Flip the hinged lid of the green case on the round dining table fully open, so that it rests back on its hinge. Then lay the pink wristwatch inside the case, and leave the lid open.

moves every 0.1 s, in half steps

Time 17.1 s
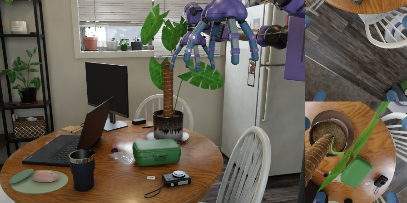C513 R551532593500600500509500400195t500390679i609500679m500609679r391500679 L554512460499600500490500600195t500610679i610500679m500390679r390500679

hold
R504492499500502500500
R511482496500506498500
R525466493500512498500
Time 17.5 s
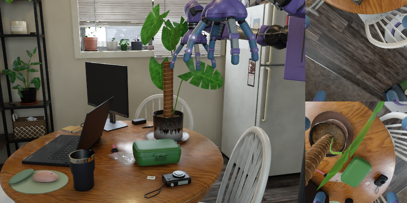C513 R552531593500600500507500400195t500390679i609500679m500609679r391500679 L554512460499600500490500600195t500610679i610500679m500390679r390500679

R538454488501520496500
R550448486501526494500
R560452486500532492500
R564456485498536492500
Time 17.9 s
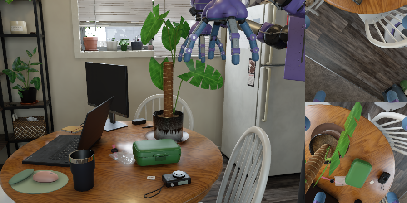C513 R564520590504600501486501401195t500390679i609500679m500609679r391500679 L555512460499600500490500600195t500610679i610500679m500390679r390500679

R567460487498536490500
R569460486498536490500
R569460486498536490500
R569460486498536490500
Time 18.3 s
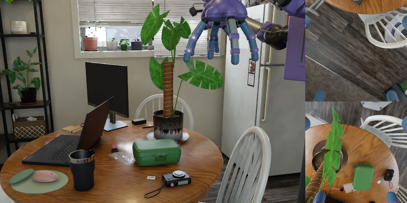C513 R579511588510600498460502408195t500390679i609500679m500609679r391500679 L554512461499600500490500600195t500610679i610500679m500390679r390500679

R571460486498536490500
R567464487498534490500
R563464487500532490500
R551470490500526492500
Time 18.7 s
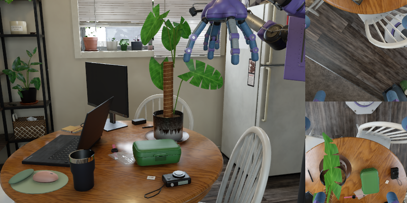C513 R592503585514599496439505421195t500390679i609500679m500609679r391500679 L554512461499600500490500600195t500610679i610500679m500390679r390500679

R535478493499520494500
R520490496
R507496496497504496500
hold
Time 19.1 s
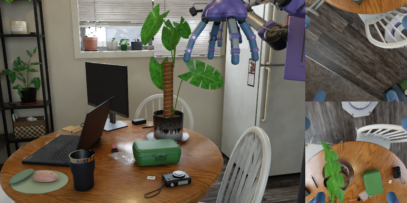C513 R596501584516599494434506425195t500390679i609500679m500609679r391500679 L555512460499600500490500600195t500610679i610500679m500390679r390500679

hold
R500502498t500501500i499500500m500499500r501500500
R498502482492496502500t500512500i488500500m500488500r512500500
R497504464482494502500
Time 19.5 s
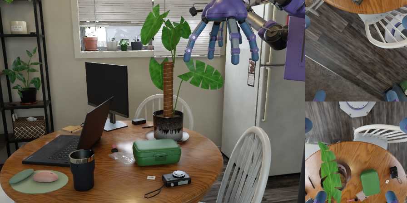C513 R596502582516598490435503424185t500398679i602500680m500602680r398500680 L555512460499600500490500600195t500610679i610500679m500390679r390500679

R493506444472490502500t500510500i489500500m500489500r511500500
R492506428465488501500t500506499i490500499m500490499r510500499
R492502418462488502500t500505500i489500500m500489500r511500500
R493500416460490504500t500505500i489500500m500489500r511500500
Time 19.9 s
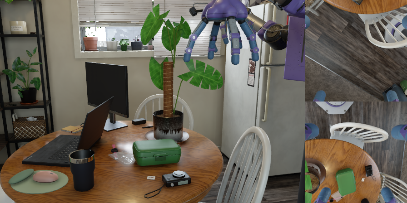C513 R595503566517593468442484421162t500407679i589500679m500589679r411500679 L555512460499600500490500600195t500610679i610500679m500390679r390500679

R496500417460490504500t500507500i488500500m500488500r512500500
R502502416460488502500t500508500i489500500m500489500r511500500
R509506414460488504500t500509500i489500500m500489500r511500500
R513510414460488504500t500509500i490500500m500490500r510500500
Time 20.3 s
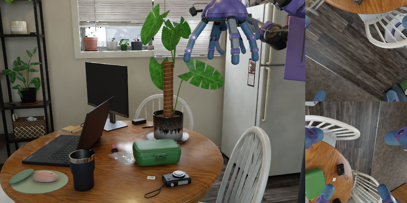C513 R596503548519582446449461423139t500417679i576500679m500576679r424500679 L554512460499600500490500600195t500610679i610500679m500390679r390500679

R522512414458488504500t500509500i495500500m500495500r505500500
R528514417458488504500t500509500i496500500m500496500r504500500
R529510421458490504500t500509500
R528508425460492504500t500501500i493500500m500493500r507500500
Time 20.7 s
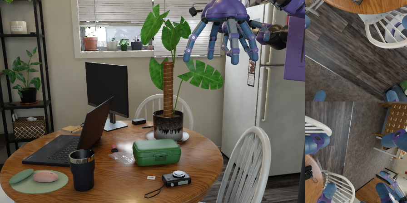C513 R602506531523564427456440434123t500428679i571500679m500571679r429500679 L554512461499600500490500600195t500610679i610500679m500390679r390500679

R523502430460494504500t500508500i482500498m500482498r518500498
R512496436460498502500t500504500i495500500m500495500r505500500
R498492441459502500500t500502500i505500500m500505500r495500500
R489490447459504500500
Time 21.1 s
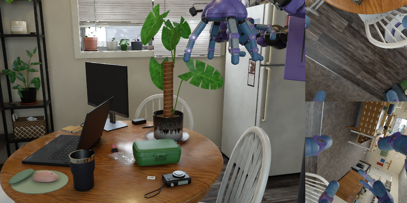C513 R604504519524544413457425450112t500432679i563500679m500563679r437500679 L554512460499600500490500600195t500610679i610500679m500390679r390500679

R481494455459508498500
R474498462461510498500
R472504471465512497500
R474510481469514498500
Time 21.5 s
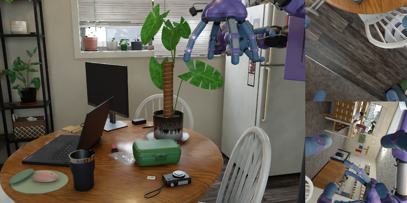C513 R599503510518515403452415478119t500430679i569500679m500569679r431500679 L554512460499600500490500600195t500610679i610500679m500390679r390500679

R477514486473514497500
R480518492477514496500
R481520496479514496500
R481524498479514496500
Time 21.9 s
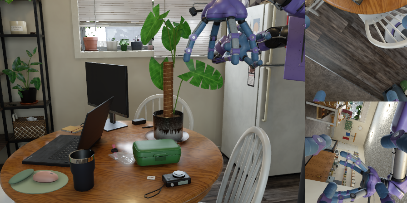C513 R594506509508497400449414498119t500430679i569500679m500569679r431500679 L554512460499600500490500600195t500610679i610500679m500390679r390500679

R482526502479516496500
R481530506480518494500
R480534510482520493500
R474540515482526493500
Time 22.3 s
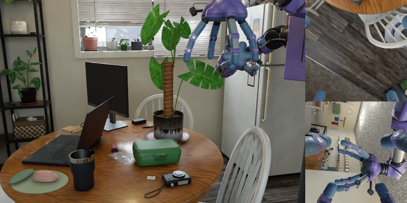C513 R589512510494482402447417519119t500430679i569500679m500569679r431500679 L554512460499600500490500600195t500610679i610500679m500390679r390500679

R467546521482530493500
R460552526486534493500
R453558530490536492500
R447562533492538491500
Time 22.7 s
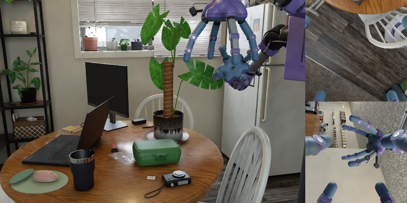C513 R579523516469473409450423540119t500430679i569500679m500569679r431500679 L554512460499600500490500600195t500610679i610500679m500390679r390500679

R440566536494538491500
R430570538498536490500
R424570538498534488500
R420570536498534488500
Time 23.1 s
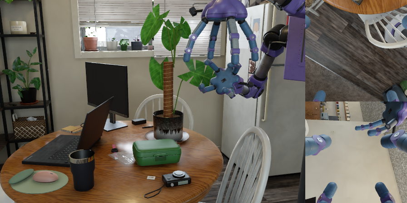C513 R564538524444474421457428554119t500430679i569500679m500569679r431500679 L554512460499600500490500600195t500610679i610500679m500390679r390500679

R417566533498534490500
R411562532498532490500
R408556531498532488500
R405554527496534489500
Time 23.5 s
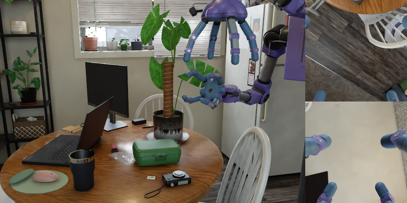C513 R547548529428476434465431563119t500430679i569500679m500569679r431500679 L554512460499600500490500600195t500610679i610500679m500390679r390500679

R403550523496534489500
R400548520496534489500
R400548518495536487500
R400548512493536487500
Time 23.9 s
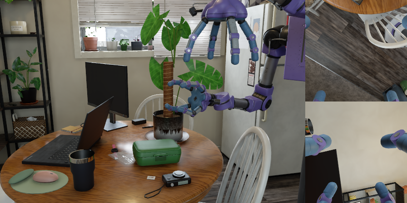C513 R522560534411482458478436574119t500430679i569500679m500569679r431500679 L554512460499600500490500600195t500610679i610500679m500390679r390500679

R400546508495536485500
R397546506495536483500
R399548504496534482500
R401550503498534480500
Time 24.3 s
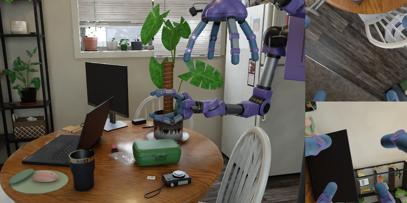C513 R501571536402491480490440579119t500430679i569500679m500569679r431500679 L554512460499600500490500600195t500610679i610500679m500390679r390500679

R399550506498534478500
R400548510500534478500
R401548514500534478500
R402548520501534475500
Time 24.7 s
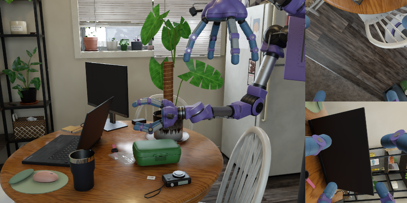C513 R480582539400506504500441581119t500430679i569500679m500569679r431500679 L554512460499600500490500600195t500610679i610500679m500390679r390500679

R403548525503532473500
R408550531502530471500
R414552538502528469500
R425552542501524465500
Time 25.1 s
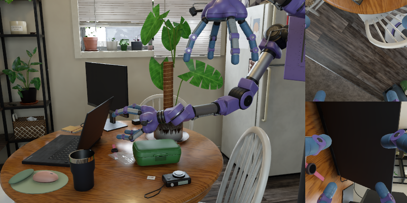C513 R462595546406525525505438579119t500430679i569500679m500569679r431500679 L554512460499600500490500600195t500610679i610500679m500390679r390500679

R436550545499520465500
R449544549497518466500
R459538551496516468500
R474528542495510475500
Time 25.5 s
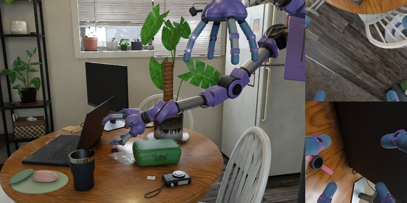C513 R452605556418545535500438579119t500430679i569500679m500569679r431500679 L554512460499600500490500600195t500610679i610500679m500390679r390500679

R484520532495506483500
R493510516496504491500
R497502505499502496500
hold
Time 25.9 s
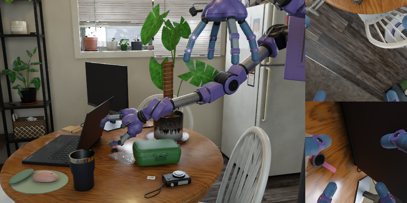C513 R451607558421550536498440580119t500430679i569500679m500569679r431500679 L554512460499600500490500600195t500610679i610500679m500390679r390500679

hold
R500502508500502498500
R500508520502502498500
R501514536504504497500
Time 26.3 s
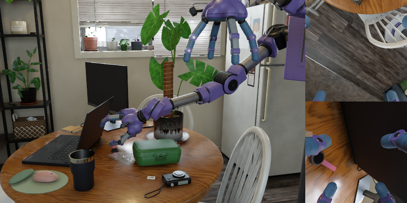C513 R451608561422551537499439579119t500430679i569500679m500569679r431500679 L554512460499600500490500600195t500610679i610500679m500390679r390500679

R504522548503504495500
R502524553503506495500
R504528550505506495500
R504528538503504495500
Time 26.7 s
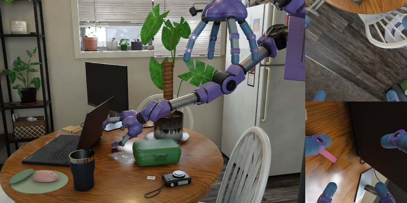C513 R451613572426552542499437577119t500430679i569500679m500569679r431500679 L554512460499600500490500600195t500610679i610500679m500390679r390500679

R503526524501502496500
R500522512
R500518502
R500512498
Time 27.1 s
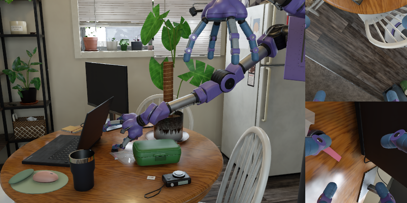C513 R452618574426553542499437577119t500431679i569500679m500569679r431500679 L554512460499600500490500600195t500610679i610500679m500390679r390500679

R500508500
hold
hold
Rt500498500
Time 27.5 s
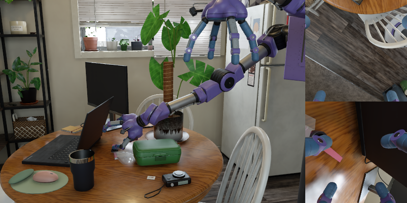C513 R451618574426553542499437578118t500432679i569500679m500569679r431500679 L555512460499600500490500600195t500610679i610500679m500390679r390500679

hold
Rt500497500
hold
hold
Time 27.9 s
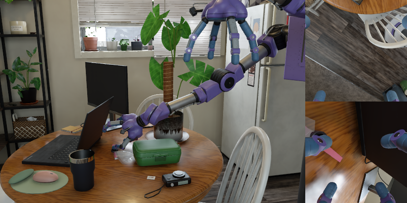C513 R451618574426553542499437578118t500432679i569500679m500569679r431500679 L554512460499600500490500600195t500610679i610500679m500390679r390500679

Rt500496500
hold
hold
Rt500496501
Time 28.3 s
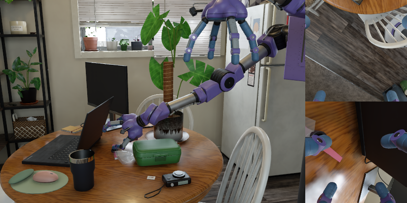C513 R451618574426553542499437578118t500431678i569500679m500569679r431500679 L554512460499600500490500600195t500610679i610500679m500390679r390500679

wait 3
Rt500495500
hold
R501504504502500502500
R500504508
R499504516505502503500t500495501
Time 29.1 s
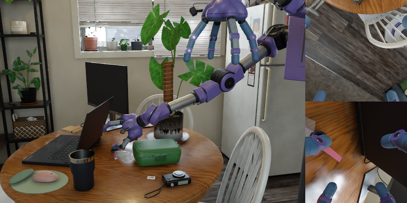C513 R451618574426552542499437578119t500430679i569500679m500569679r431500679 L555512460499600500490500600195t500610679i610500679m500390679r390500679

R499504525507502505500
R500504529509502504500
R500504533509502504500
R500504533507502505500
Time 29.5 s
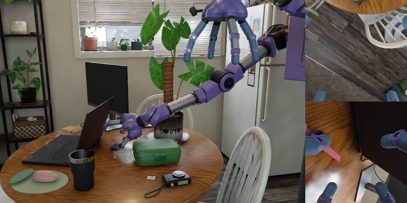C513 R450617579424548545503434575120t500430679i569500679m500569679r431500679 L555512460499600500490500600195t500610679i610500679m500390679r390500679

R500504531507500505500
R501504524507500503500t500497500
R501504516507502503500
hold
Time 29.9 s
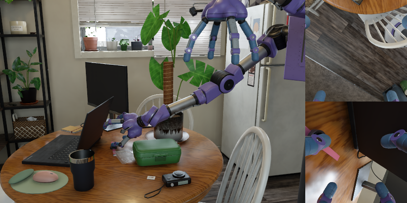C513 R450617584423544546505432574120t500430679i569500679m500569679r431500679 L555512460499600500490500600195t500610679i610500679m500390679r390500679

R501504504t500497500
hold
Rt500497500
R503504504
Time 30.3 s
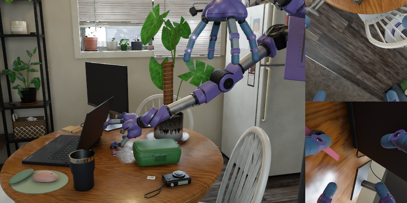C513 R450617584423544547506432573120t500430679i569500679m500569679r431500679 L555512460499600500490500600195t500610679i610500679m500390679r390500679

R505504505504500499500
R506504511506502501500
R509502516508504500500
R513500522512504500500
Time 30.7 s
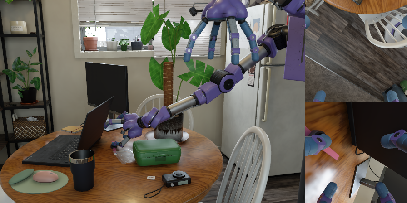C513 R451617586424542549508430571120t500430679i569500679m500569679r431500679 L554512460499600500490500600195t500610679i610500679m500390679r390500679

R513500526514506499500
R515498526514508497500
R512500520511506496500
R511500514509504496500t500498500
